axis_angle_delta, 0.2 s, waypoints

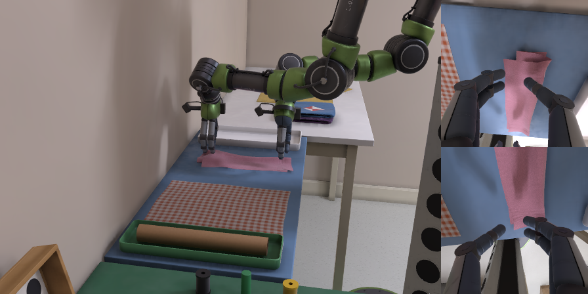R 325 191 843, 3 -3 -100, 58 -82 4, 30, tips 0 -24 145, 12 23 147, -12 23 146. L 500 313 840, -2 3 -100, 57 -82 -4, 31, tips 0 25 146, 12 -23 146, -12 -23 146. Base. Camera -571 1278 1365, 68 -64 -34, -68 -73 1

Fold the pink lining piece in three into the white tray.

right position: 0.6 -0.8 -4.0; gripper: 3.0; thumb: 0.0 0.0 0.0; index: 0.0 0.1 0.0; middle: 0.0 0.0 0.0
left position: 0.2 -0.3 -3.7; rotation: 0.47 -0.41 0.78 0.6; gripper: 3.6; thumb: 0.0 0.3 0.0; index: 0.0 -0.3 0.0; middle: 0.0 -0.3 0.0
base: 0.0 0.0 0.0
